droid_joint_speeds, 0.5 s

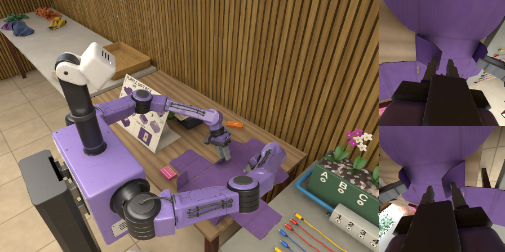R joints 88 26 68 54 -30 -75 31, 629 -145 73, -5 42 -91, 8 -90 -42, 44. L joints 83 16 77 60 -51 -66 59, 614 11 72, 4 -42 -91, 9 -90 42, 28. Torso joints 758. Base. Camera -69 -674 1043, 44 64 -63, 80 -59 -3

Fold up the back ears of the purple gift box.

[-0.11, -0.14, -0.03, -0.14, -0.01, 0.10, -0.07, 0.70, -0.11, -0.19, -0.03, -0.25, 0.01, 0.07, -0.11, 0.70, 0.000, 0.000, 0.000, 0.000]
